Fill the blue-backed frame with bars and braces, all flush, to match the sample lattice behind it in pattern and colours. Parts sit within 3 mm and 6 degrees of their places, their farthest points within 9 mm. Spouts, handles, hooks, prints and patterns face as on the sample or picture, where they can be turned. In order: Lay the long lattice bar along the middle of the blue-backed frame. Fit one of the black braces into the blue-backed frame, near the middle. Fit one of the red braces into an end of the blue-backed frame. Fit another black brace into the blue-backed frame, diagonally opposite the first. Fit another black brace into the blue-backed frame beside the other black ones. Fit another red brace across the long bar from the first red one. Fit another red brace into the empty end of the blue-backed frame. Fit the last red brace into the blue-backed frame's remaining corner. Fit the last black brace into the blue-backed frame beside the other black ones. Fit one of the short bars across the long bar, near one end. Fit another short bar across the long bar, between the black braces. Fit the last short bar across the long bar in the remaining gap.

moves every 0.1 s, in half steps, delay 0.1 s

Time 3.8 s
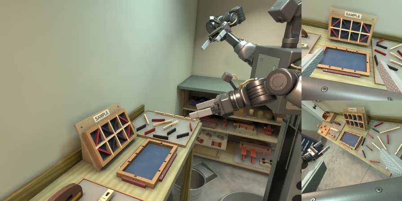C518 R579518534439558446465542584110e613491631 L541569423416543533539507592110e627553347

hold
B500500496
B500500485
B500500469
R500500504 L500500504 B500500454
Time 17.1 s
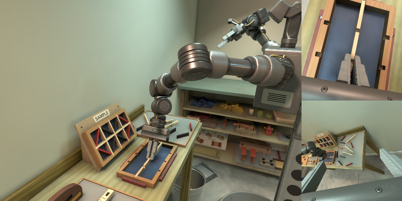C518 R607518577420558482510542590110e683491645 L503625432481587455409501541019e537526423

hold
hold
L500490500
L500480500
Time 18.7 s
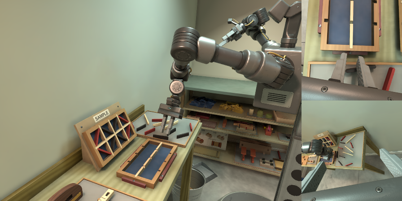C518 R607518577420558482510542590110e683491645 L522615474472588462419500559021e534512458

L541514588501512498500
L534522571501510498500
L522520549
L513514531503504499500
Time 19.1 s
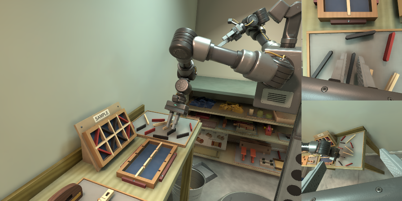C518 R607518577420558482510542590110e683491645 L529618490470588464423500564021e535515474

hold
hold
L500500500
hold
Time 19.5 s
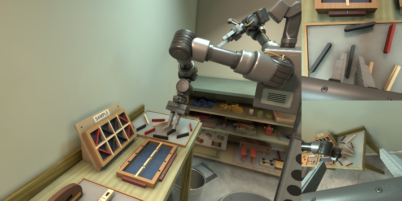C518 R607518577420558482510542590110e683491645 L530619491470589465424500565021e535516476

hold
L502504501
L502510501
L500518500
L500522500
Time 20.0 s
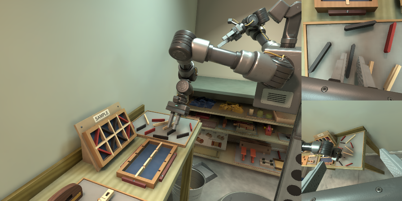C518 R607518577420558482510542590110e683491645 L530621491470589465424500565021e535517476

L500520500
L500514500
hold
hold
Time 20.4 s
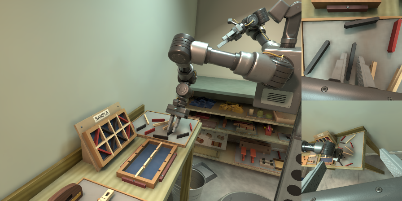C518 R607518577420558482510542590110e683491645 L530624491470589465424500565021e534520477

hold
L500500500500500500478
hold
hold
hold
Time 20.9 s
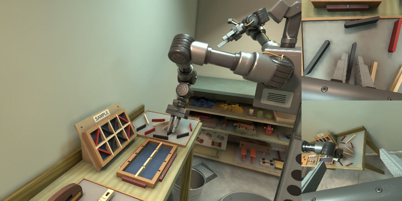C518 R607518577420558482510542590110e683491645 L530624491470589465424500565007e534520477

hold
hold
L500494500
L500486500
L499474497
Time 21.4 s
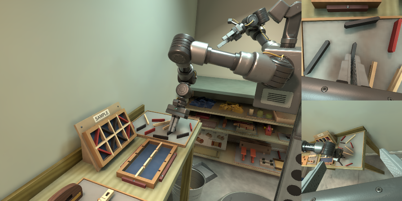C518 R607518577420558482510542590110e683491645 L530623492470589465424500565006e534519477

L498460495500502500500e507462490
L496454487500504500500
L492460471500508500500
L484474447498512499500
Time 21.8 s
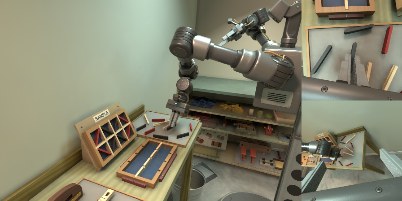C518 R607518577420558482510542590110e683491645 L529615489469589466426500567006e535511472

L478490428500518500500
L472500412500522500500
L469502402500526500500
L468502395500528500500e511508358
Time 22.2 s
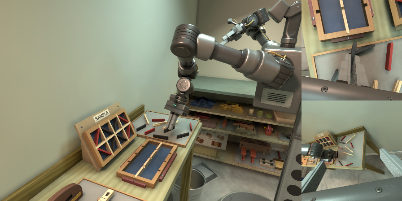C518 R607518577420558482509542590110e683491645 L523613472465589471437500578006e534511450

L468502395499528502500
L469502397499526502500
L468504399500526500500e553556323
L472512408500524500500e561574336
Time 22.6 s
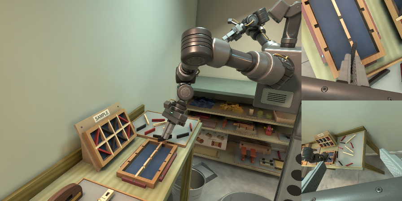C518 R607518577420558482509542590110e683491645 L517614451460589479453500588006e541517417

L478524420499522502500e563580368
L483528440499516502500e552568410
L487522462499510502500e537546443
L494512481e518526473
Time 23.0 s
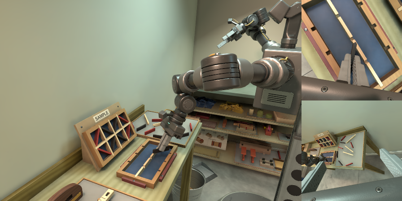C518 R607517577420558482509542590110e683491645 L513619437457589483464500593006e552531396

hold
hold
hold
L500500500
hold
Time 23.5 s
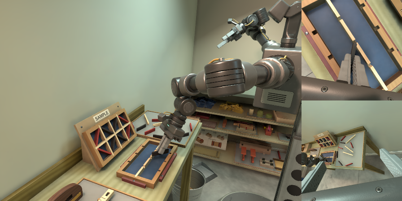C518 R607518577420558482510542590110e683491645 L513620437457589483464500593006e553532395

L499504502501502498500
L500510504
L501516503
L502520501e497514501
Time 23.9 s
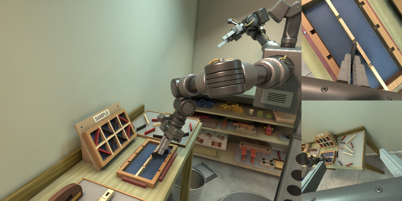C518 R607518577420558482510542590110e683491645 L513622437457589484465500594006e553533395

L500522500e495516502
L501526498e496516500
L500528500e497514501
L499524497e498514499
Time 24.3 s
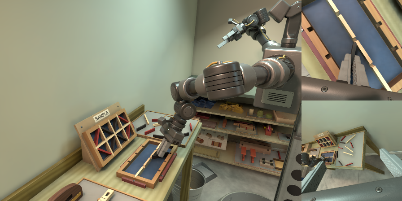C518 R607518577420558482509542590110e683491645 L513625437456589484465500594006e552535395

L499516497e498508499
Le499506497
hold
hold
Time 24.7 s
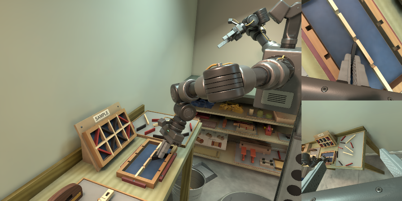C518 R608518577420557482509542590110e683491645 L513625437456588484465500594006e552536395

hold
L501508498
L501502498499500497516
hold
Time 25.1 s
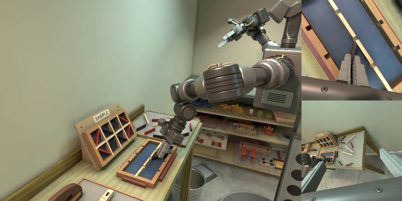C518 R607518577420558482510542590110e683491645 L513625437456589484465500594006e552536395

hold
L500500500
L500496500
L500490500
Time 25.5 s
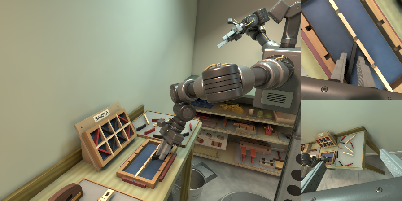C518 R607518577420558482510542590110e683491645 L513625437457589484465500594022e552536395

L500482500
L500470504
L499458511500498500500
L495458524500494500500
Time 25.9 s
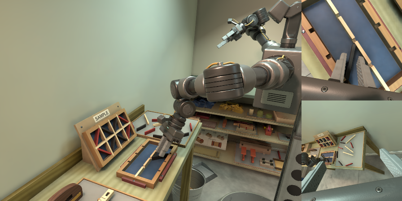C518 R607518577420558482510542590110e683491645 L513620438457589484465500594022e552534395

L491468540500490500500
L487484563499486502500
L485494580499482502500e434454615
L482498594499478502500e433444643
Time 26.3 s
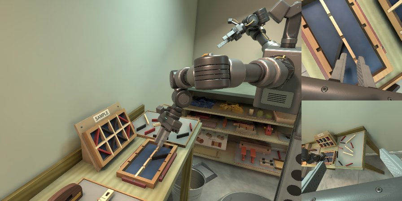C518 R607518577420558482510542590110e683491645 L510616449458589480456500590022e542528411

L479494601499478502500e445448651
L480496604499478502500e458468647
L480498602499476502500e472466649
L482502598499476502500e483478641
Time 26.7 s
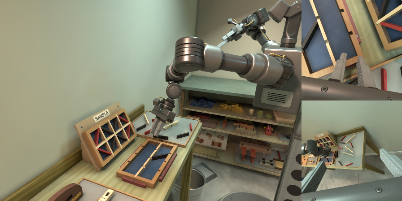C518 R607518577420558482510542590110e683491645 L506615470461588472442500581022e533519441

L481502596499478502500
L486514582500482500500
L488522565500486500500
L492520543500492500500
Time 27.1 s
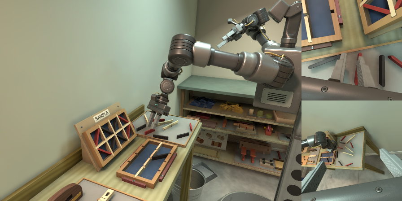C518 R607518577420558482510542590110e683491645 L503617488465587466431500572022e532521464

L495512524499496502500
L499504511
hold
hold
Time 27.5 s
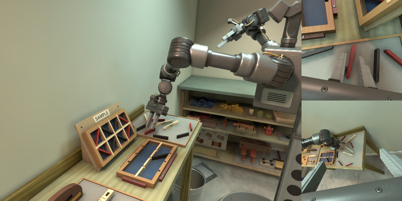C518 R607518577420558482510542590110e683491645 L502619491465587465430500571022e532523468

hold
L497504501501498498500
L499510502
L500518500
L500522500
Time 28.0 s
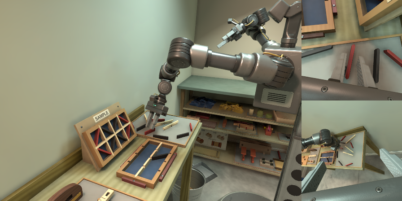C518 R607518577420558482510542590110e683491645 L502620491466587465429501570022e532524469

L500520500
L500514500
hold
hold
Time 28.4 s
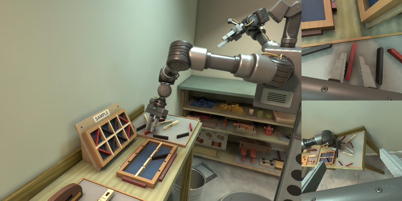C518 R607518577420558482510542590110e683491645 L502624491466587465429501570022e532526469

L502500501502500501478
hold
hold
hold
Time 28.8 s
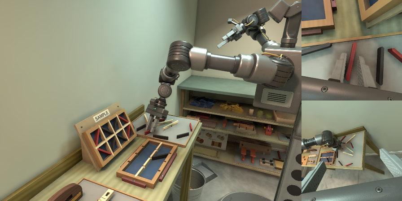C518 R607518577420558482510542590110e683491645 L502624491466587466429500570009e532526469

hold
hold
L500498500
L501492498
L501482498
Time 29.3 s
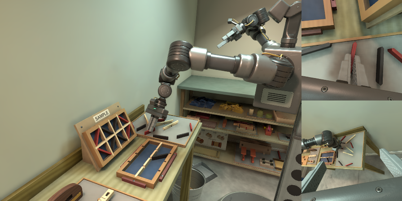C518 R607518577420558482510542590110e683491645 L502623491466588466429500570006e532526469

L499466497500502500500
L500454491500504500500
L503456477498508499500
L504468460498514499500e504466453
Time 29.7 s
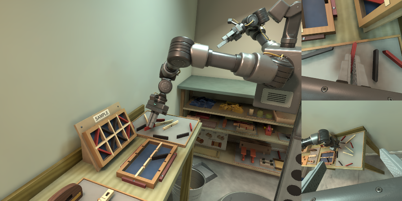C518 R607518577420558482510542590110e683491645 L502615488464587467432500574006e532520464

L504484437500522500500
L506496420500528500500
L506504407500532500500
L508510403500534500500
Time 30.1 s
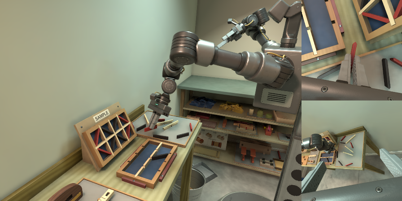C518 R607518577420558482509542590110e683491645 L503614474459587474446500584006e533517445

L508520417500530500500
L507528432500526500500
L504526453499518502500e519538422
L503520472499510502500e513534446
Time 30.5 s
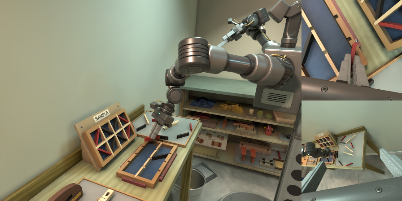C518 R607518577420558482509542590110e683491645 L505618459455587482463500593006e537523423

L502510487500504500500e506516479
L500502496500502500500e503504495
hold
hold
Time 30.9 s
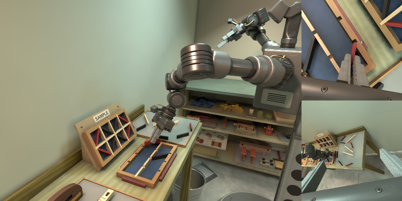C518 R607518577420558482510542590110e683491645 L505620458454587483465500594006e538525420

hold
L499504502
L501510503501500498500
L502516501
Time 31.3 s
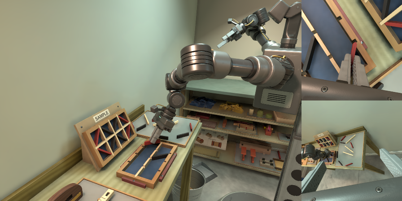C518 R607518577420558482510542590110e683491645 L505621458455587483465500594006e538526420

L500520500e497522496
L500524500e497528496
L500526500e498522499
L500526500e496520503
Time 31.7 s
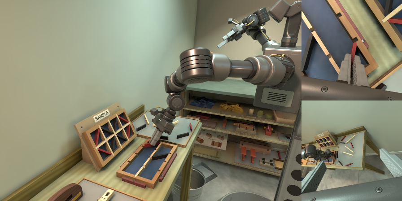C518 R607518577420558482509542590110e683491645 L505624458454587483465500594006e538529420

L500520500
hold
hold
hold
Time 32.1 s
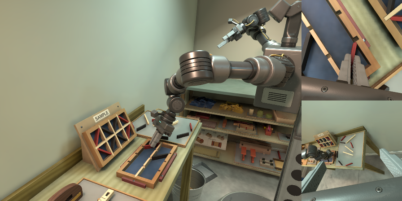C518 R607518577420558482509542590110e683491645 L505625458454587483465500594006e537531420

hold
L500506500
L500502500501500498516
hold
L500500500
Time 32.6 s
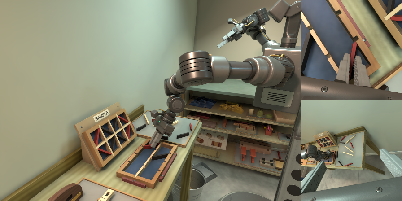C518 R607518577420558482510542590110e683491645 L505626458454587483465500594022e537531420

hold
hold
L500492500
L500482500
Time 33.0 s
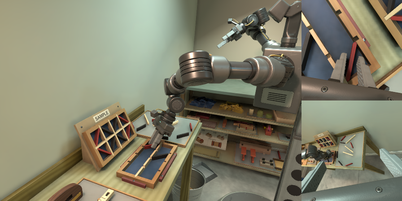C518 R607518577420558482510542590110e683491645 L505625458454587483465500594022e538530420

L498466504500498500500
L497456510500496500500
L493458528500492500500
L488470543498486499500
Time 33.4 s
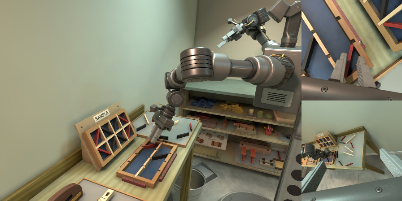C518 R607518577420558482510542590110e683491645 L504617460455587482462499592022e537526421

L478484563497478501500e472474600
L471494580499470502500e472468632
L467496593499466502500e478478648
L469496598499466502500e489484653
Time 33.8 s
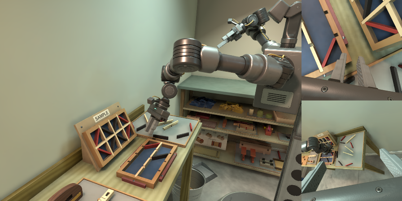C518 R607518577420558482510542590110e683491645 L498615478460587471442500582022e532521446

L472500598499466502500e499494649
L472502593498468504500
L476512580499472502500
L480522566499476502500
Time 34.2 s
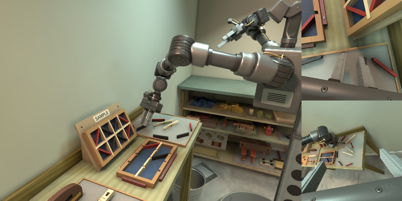C518 R607518577420558482510542590110e683491645 L493616495465586463427500569022e533523474

L486520542499484502500
L491512527500492500500
L496504512500496500500
hold
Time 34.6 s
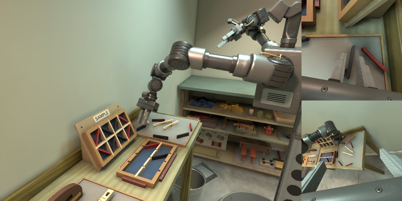C518 R607518577420558482510542590110e683491645 L491619501468586460422500562022e535528484

hold
hold
hold
L500504500
L500510500500498500500
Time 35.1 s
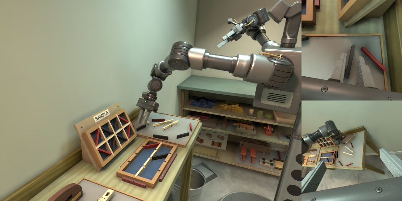C518 R607518577420558482510542590110e683491645 L491619501468586460422500562022e535528484

L501518498
L501522498
L500520500
L500514500
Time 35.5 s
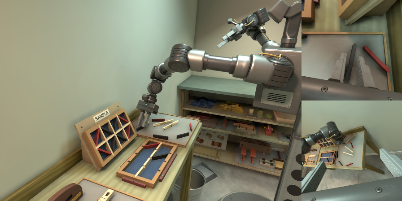C518 R607518577420558482510542590110e683491645 L491623501469586459421500561022e535531485

L500506500
hold
hold
L500500500500500500478
hold
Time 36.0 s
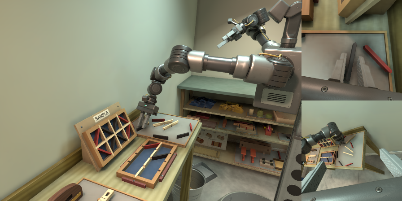C518 R607518577420558482510542590110e683491645 L491624501469586459421500561022e535531485

hold
hold
hold
L500492500
L501482498
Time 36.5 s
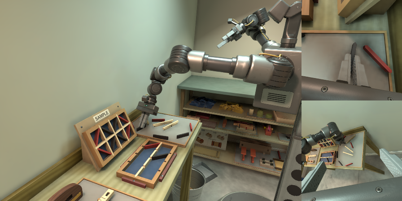C518 R607518577420558482510542590110e683491645 L491624501469586459421500561006e535531485

L502466496
L504454493500502500500
L508454479500504500500
L514466462500506500500
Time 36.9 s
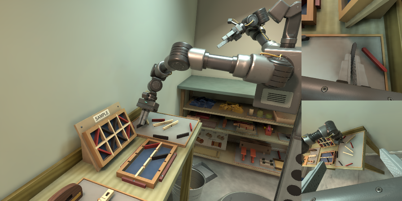C518 R607518577420558482510542590110e683491645 L491616500468586460422500562006e534525481

L522482442500510500500e491464428
L527494424500514500500
L534500410501516498500
L537502400501516498500
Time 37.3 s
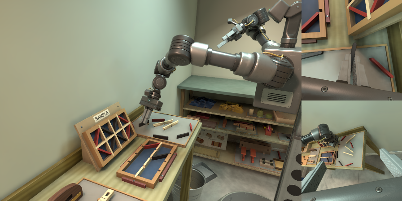C518 R607518577420558482509542590110e683491645 L496613488464586462427500568006e532519463

L537502398500518500500
L536500397498518499500
L523500400498520499500e517496385
L510502400500520500500e526502377
